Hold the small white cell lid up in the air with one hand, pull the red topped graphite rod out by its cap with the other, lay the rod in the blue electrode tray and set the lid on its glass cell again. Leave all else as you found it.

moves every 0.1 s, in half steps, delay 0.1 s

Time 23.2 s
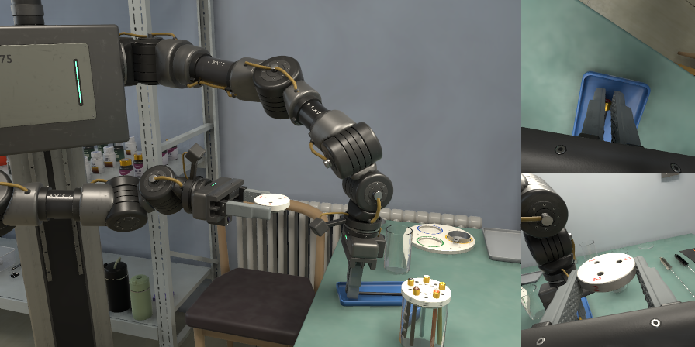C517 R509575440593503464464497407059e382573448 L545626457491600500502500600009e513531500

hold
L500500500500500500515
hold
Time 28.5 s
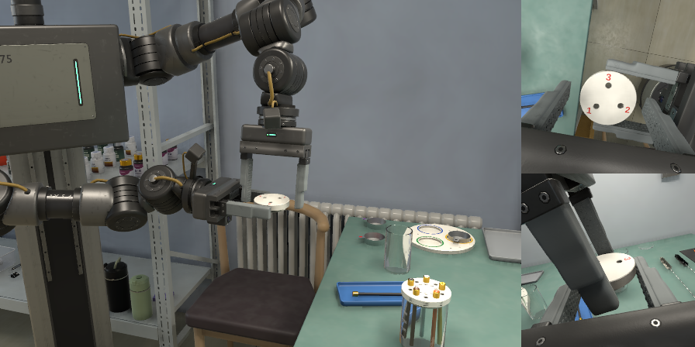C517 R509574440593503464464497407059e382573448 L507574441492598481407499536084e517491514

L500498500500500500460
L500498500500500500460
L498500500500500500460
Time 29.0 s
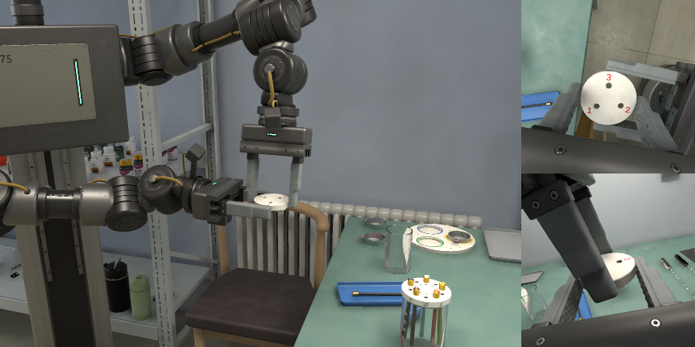C517 R509575440593503464464497407059e382573448 L507574441492598481407499536059e517491514

L500500502500500500490
L500500500500500500490
L500500500500500500490
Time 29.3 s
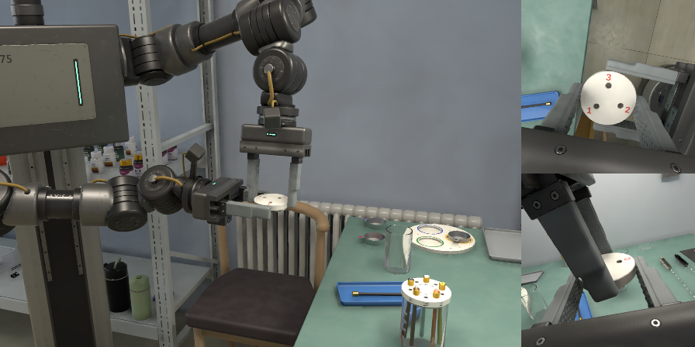C517 R509575440593503464465497407059e382573448 L507574441492598481407499536059e518491515

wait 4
R498498500500500500525
hold
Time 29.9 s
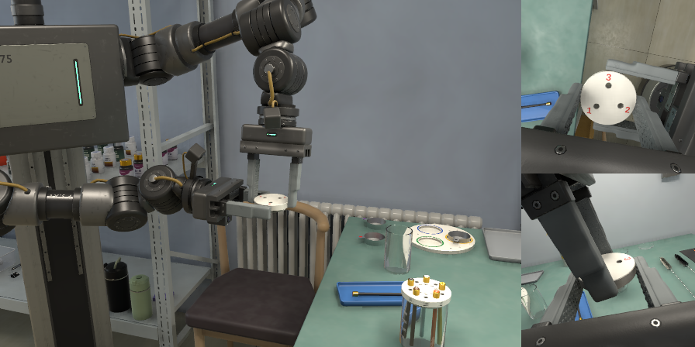C517 R509575440593503464465497407059e382573448 L507574441492598481407499536059e518491515

hold
hold
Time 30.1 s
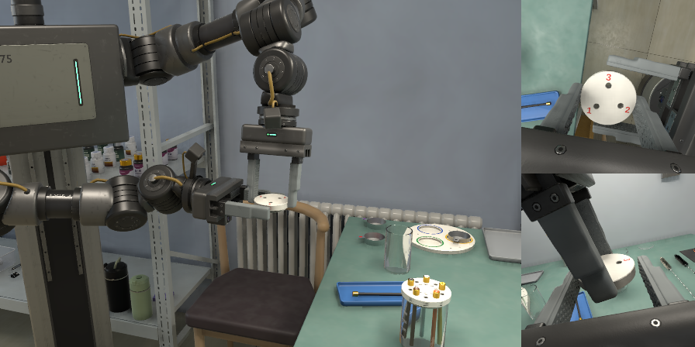C517 R509574440593503464465497407082e382573448 L507574442492598481407499536059e518491515

hold
hold
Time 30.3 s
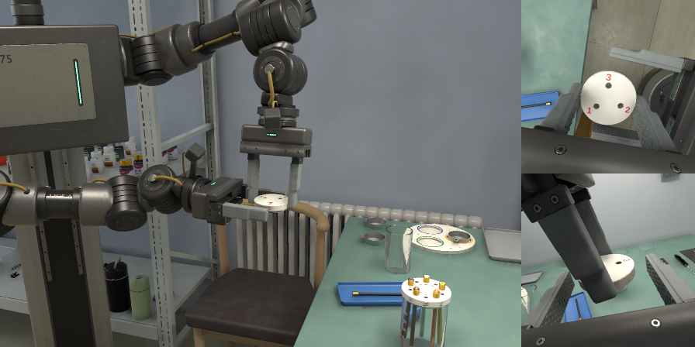C517 R509574440593503464465497407084e382573448 L507574441492598481407499536059e518491515

R489500505 L511490495
R470500513 L532476487
R449500521 L555468492500494500500
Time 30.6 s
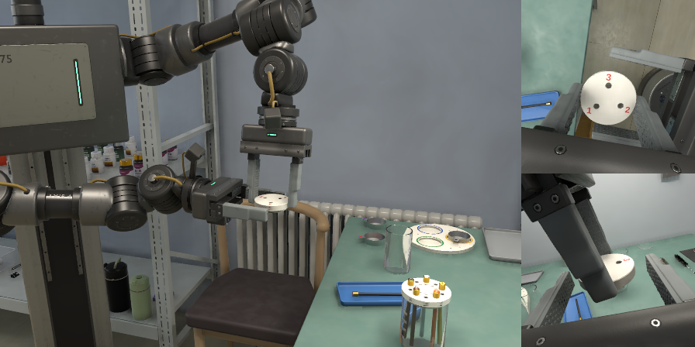C517 R509574440593503464465497407084e382573448 L508574441492598481407499536059e517491514

R433500525 L576470506498486500500
R427500526 L589482532496476500500e519498544
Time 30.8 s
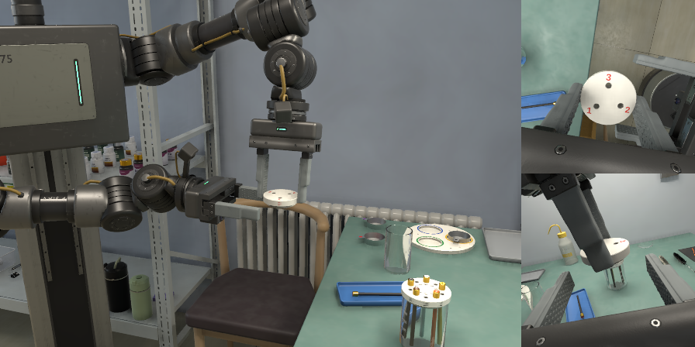C517 R503574443593504464465497407084e376577444 L514570440492598481406499534059e517490515

R424500530 L594496557494466501500e531506568
R434500529 L595506571494460501500
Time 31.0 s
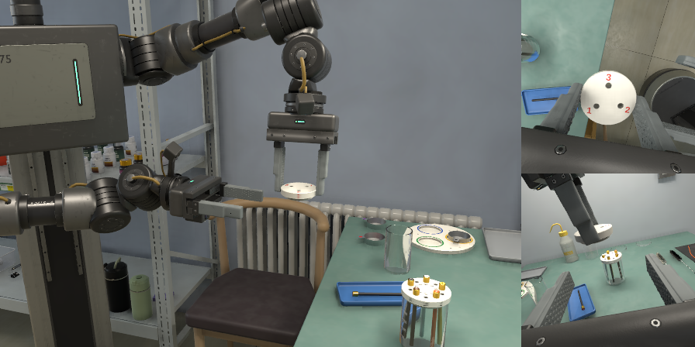C517 R495575445593504465465497407084e371580442 L523569443494598479403499526059e520490521

R447498524 L592508577494460499500
R464500514 L590508574494460499500
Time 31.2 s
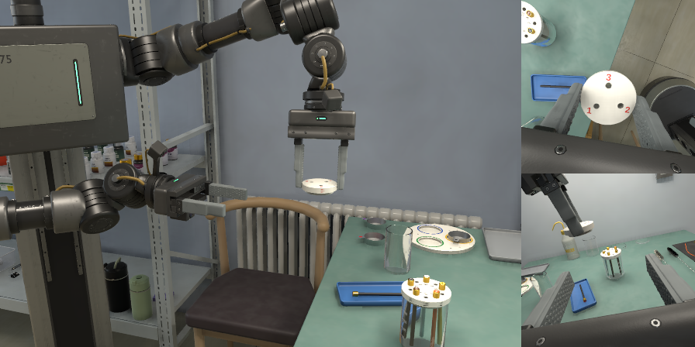C517 R489575448593504465465497407084e367581441 L532569451496597476401499512059e523492529

L589508572494460499500
L589512572494460499500
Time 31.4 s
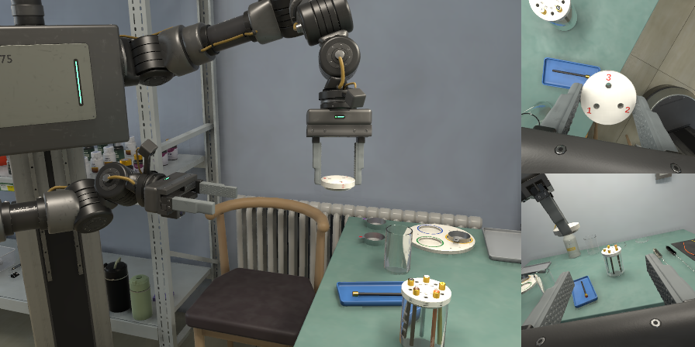C517 R486575449593504464465497407084e366582441 L541570458499596474400499499059e526495537

R500498500 L589516572494462497500e515520566
L585522570494464497500e512520560
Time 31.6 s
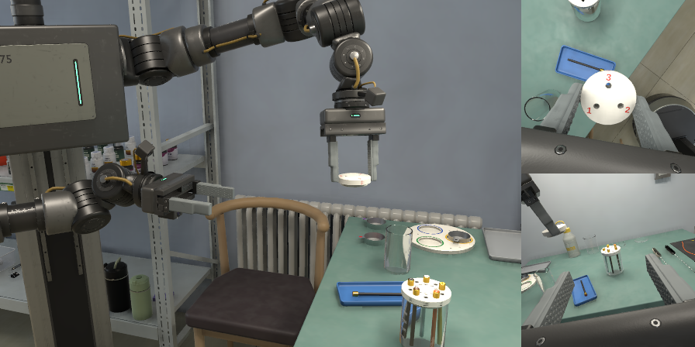C517 R486575449593504464465497407084e366582441 L547571463502596472401499489059e527496540

L578528563494466497500e510524551
L568540558496468498500e511538544
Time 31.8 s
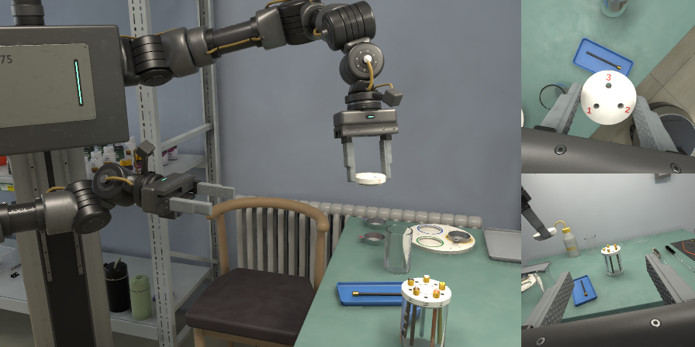C517 R486575449593504464465497407084e366582441 L557574472507595471403499474059e528499549

L561552551496472498500e510544535
L552560542496478498500e507542529
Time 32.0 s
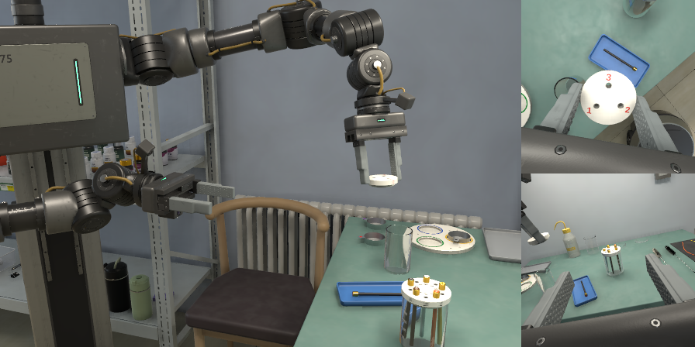C517 R486574449593503464465497407084e366582441 L564578477511595471407500464059e529503552

L546566537496480498500
L539564532498484498500
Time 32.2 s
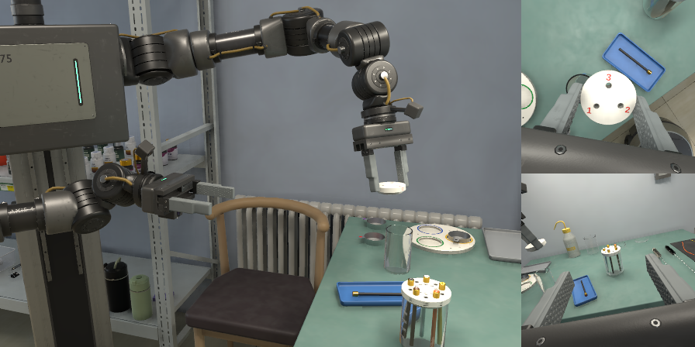C517 R486575449593504464465497407084e366582441 L568582480513595470409500459059e530505553

L531554526498486498500
L520536518498490498500
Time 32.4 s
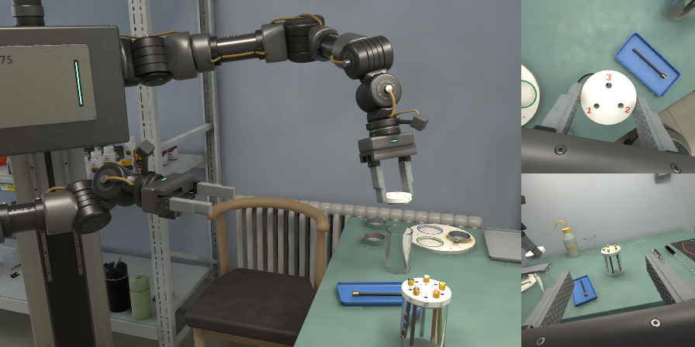C517 R486575449593504464465497407084e366582441 L573590484515594471412500453059e530510555

L509518509
hold
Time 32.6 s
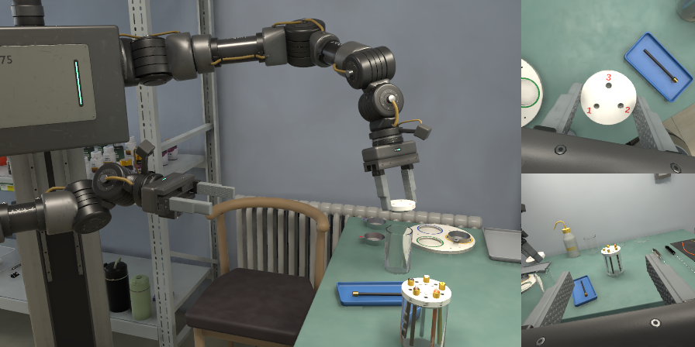C517 R486575449593504464465497407084e366582441 L575594486517594471414500450059e530512556

hold
hold
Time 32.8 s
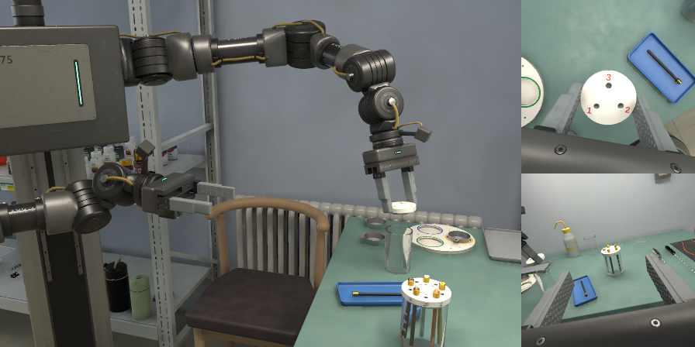C517 R486575449593503464465497407084e366582441 L575594486517594471414500450059e530512556

hold
hold
L498498500
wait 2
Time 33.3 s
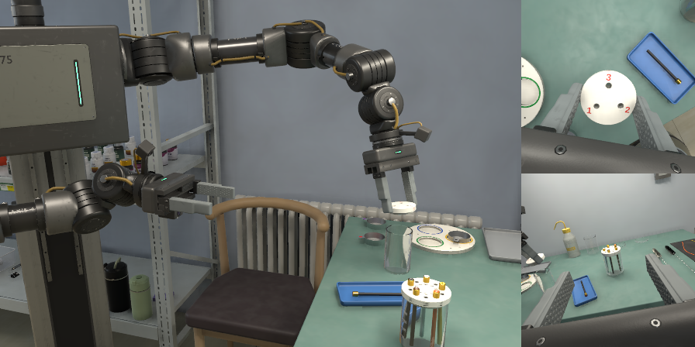C517 R486575449593503464465497407084e366582441 L575594486517594471414500450059e530512556

hold
L500514500
L500532500498500498500
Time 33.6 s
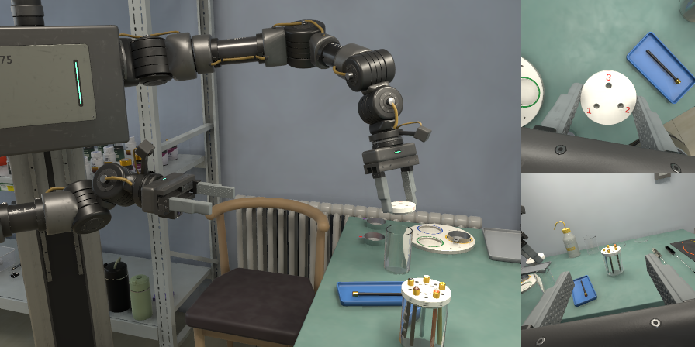C517 R486574449593503464465497407084e366582441 L574595486517594471414500450059e530512556

L500544500
L500544500
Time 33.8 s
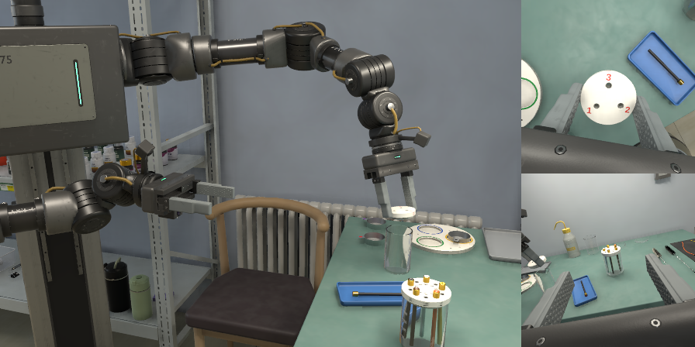C517 R486575449593504464465497407084e366582441 L575599486518594470414501450059e531514556

L500532500
L498520500
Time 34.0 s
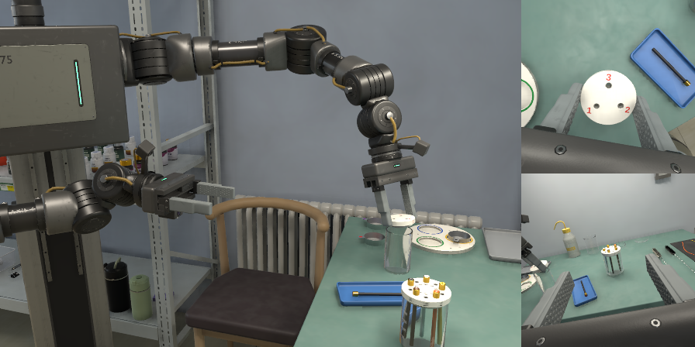C517 R486575449593504464465497407084e366582441 L575602486518594470414500450059e531515555

L496508504
L495504508502500502500
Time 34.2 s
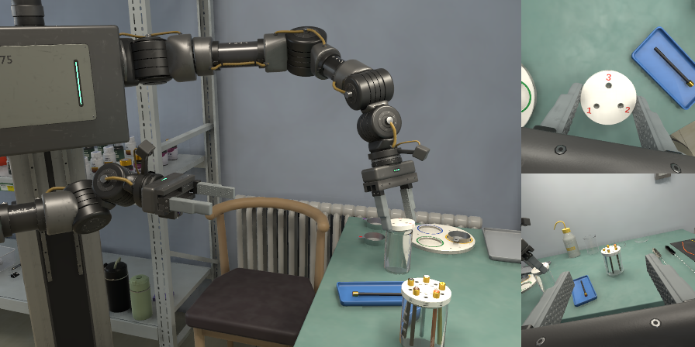C517 R486575449593504464465497407084e366582441 L575604486518594470414501450059e531516555

L497504508508500505500
L498506504515500510500
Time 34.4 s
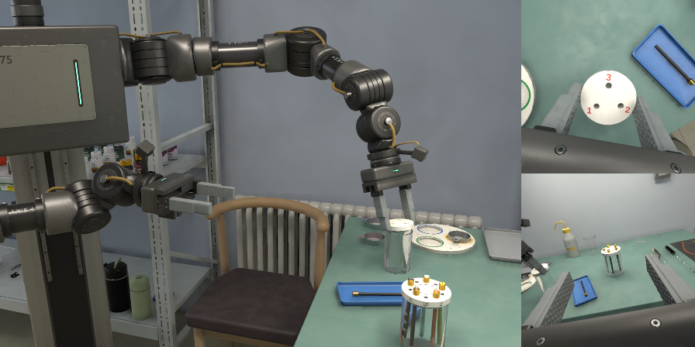C517 R486574449593503464465497407084e366582441 L574604487517594471414500450059e531516554

L498506498521500510500
L500506496519500510500
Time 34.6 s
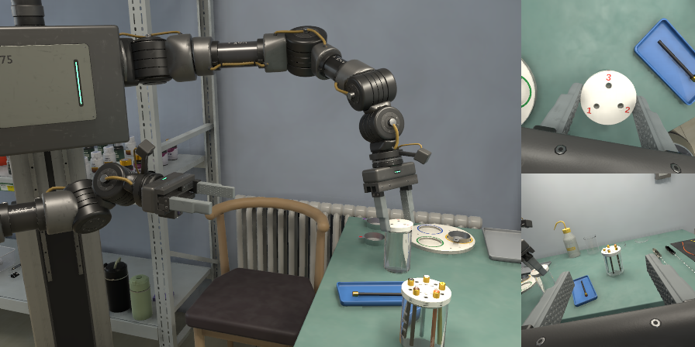C517 R486574449593503464465497407084e366582441 L574605487514596476414500450059e531516552

L500504496513500506500
L500500500506500503500
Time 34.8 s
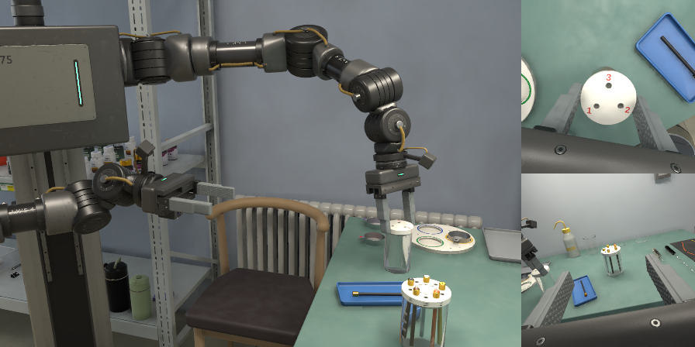C517 R486575449593504464464497407084e366582441 L574606486510598483414500450059e530515543

hold
L500500502
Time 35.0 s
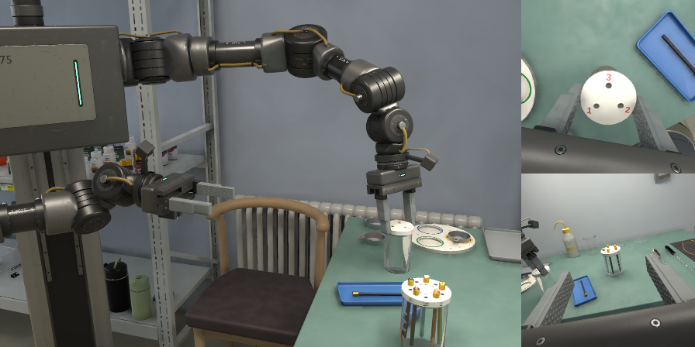C517 R486575449593503464465497407084e366582441 L574606486510598483414500450059e530515542

hold
hold
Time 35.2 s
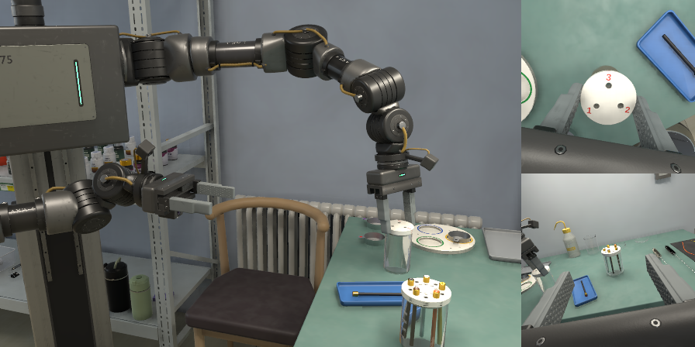C517 R486574449593503464465497407084e366582441 L574606486510598483414500450059e530515542

L498500500500500500529
hold
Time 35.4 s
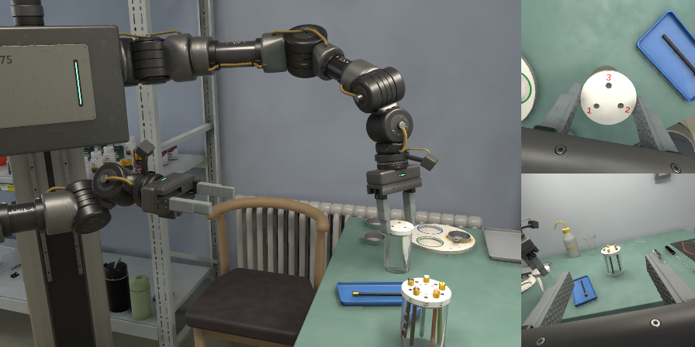C517 R486575449593503464465497407084e366582441 L574606486510598483414500450063e530515543

hold
hold
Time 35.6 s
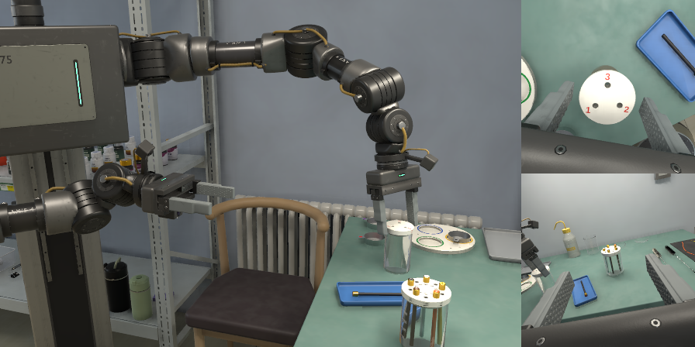C517 R486575449593503464465497407084e366582441 L574606486510598483414500450088e530515543

L500496500
L498476504
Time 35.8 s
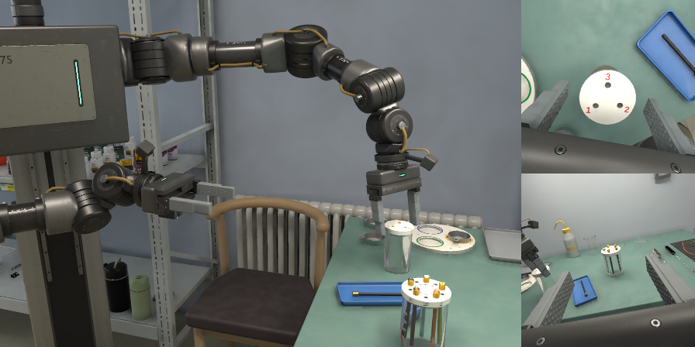C517 R486575449593503464465497407084e366582441 L574606486510598483414500450088e530515543

L495450510
L488424521496500498500
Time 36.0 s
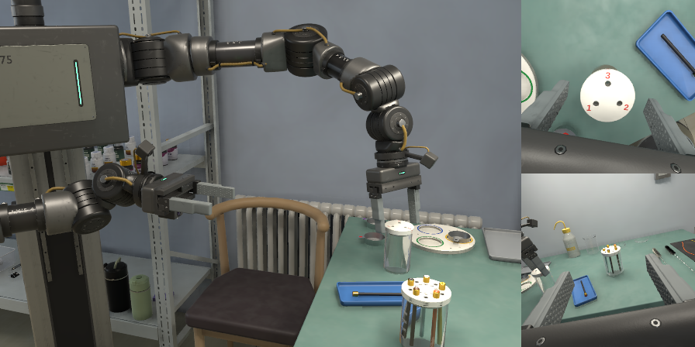C517 R486575449593504464465497407084e366582441 L574602487510598483414500450088e530513545

L481412530494500497500
L475410542490500495500
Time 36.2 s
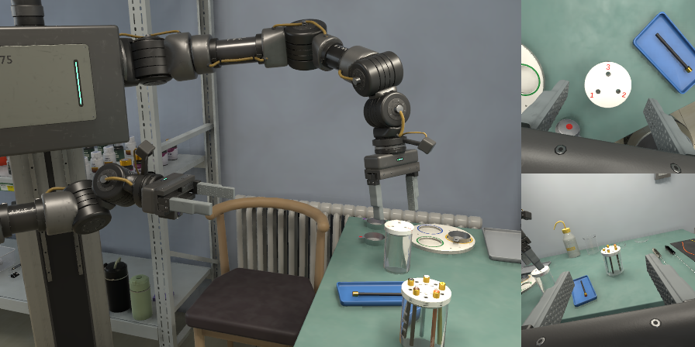C517 R486575449593503464465497407084e366582441 L572593490511598481414500450088e530510552

L473416545490500495500
L477434540490500495500
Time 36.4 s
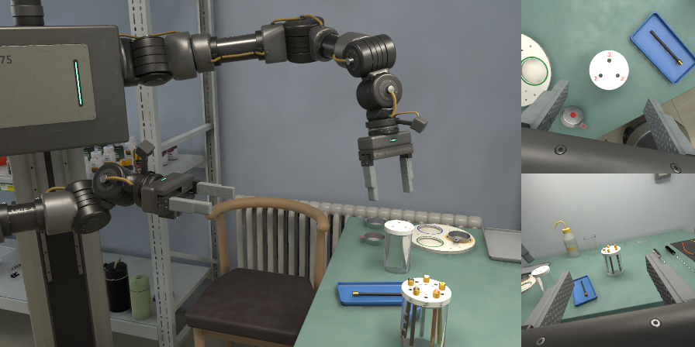C517 R486574449593503465465497407084e366582441 L570585494513597477414500450088e530509561

L483452528492500495500
L490474515
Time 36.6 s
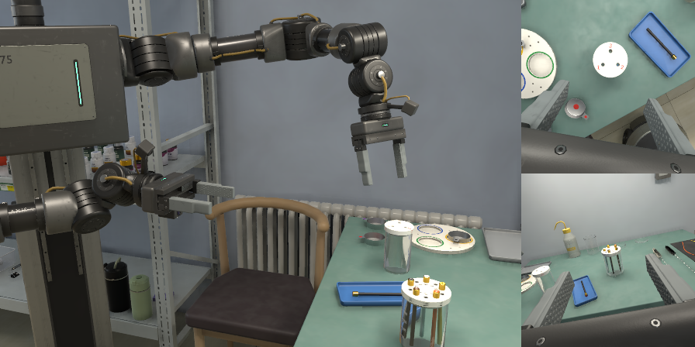C517 R486574449593503464465497407084e366582441 L568580497515596475414500450088e529509568

L495490506
hold
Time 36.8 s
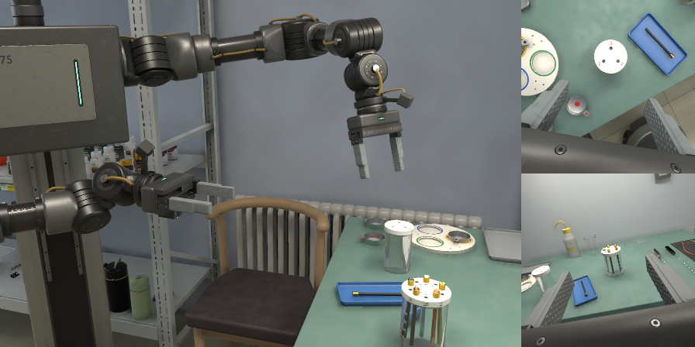C517 R486574449593503464465497407084e366582441 L567579498516595474414501450088e529509569

hold
hold
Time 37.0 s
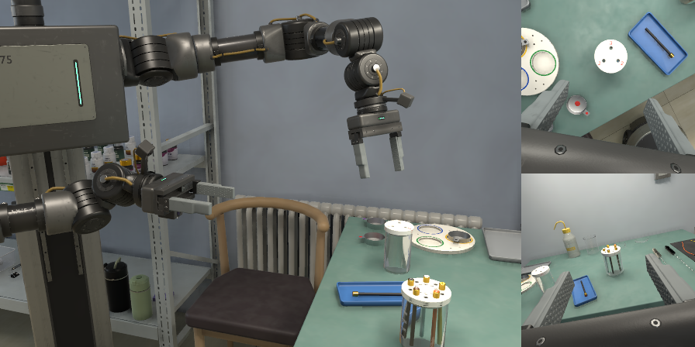C517 R486575449593503464465497407084e366582441 L568579498516595474414501450088e529509569

hold
hold
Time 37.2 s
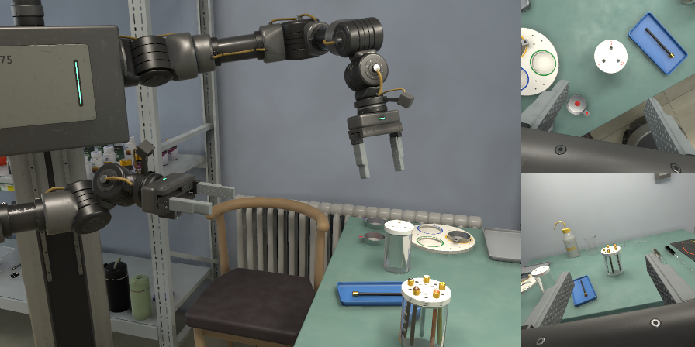C517 R486575449593503464465497407084e366582441 L568579498515595474414500450088e529509569

hold
hold
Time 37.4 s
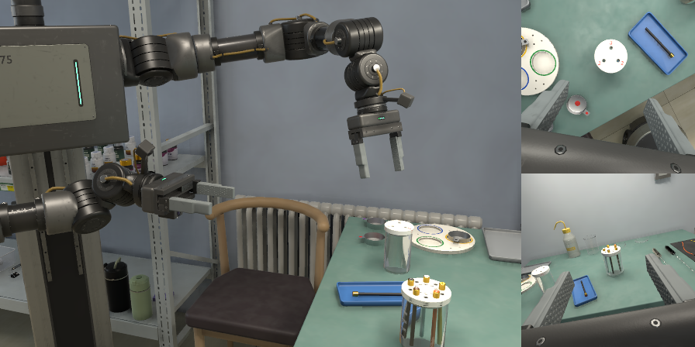C517 R486574449593503464465497407084e366582441 L567579498515595474414500450088e529509569

hold
hold
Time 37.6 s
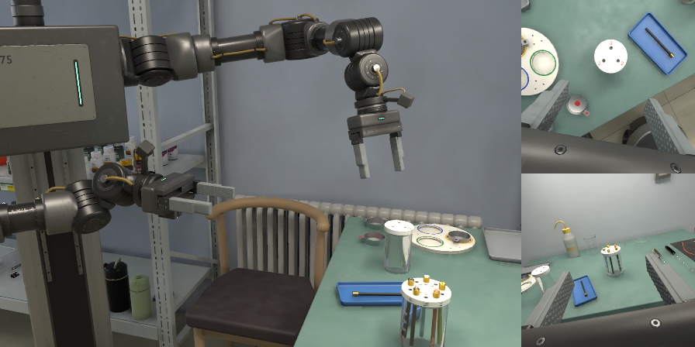C517 R486575449593503464465497407084e366582441 L568579498515595474414500450088e529509569

hold
hold
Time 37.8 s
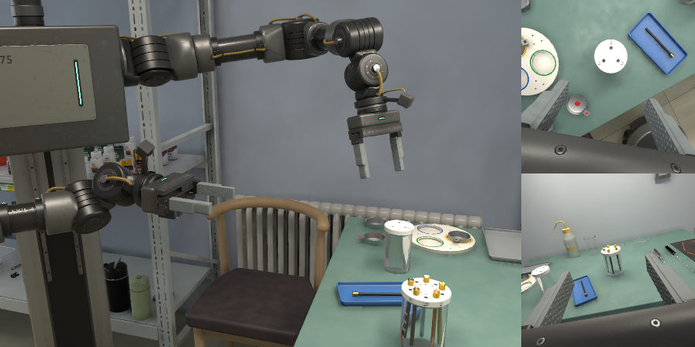C517 R486575449593503464465497407084e366582441 L568579498515595474414500450088e529509569

done
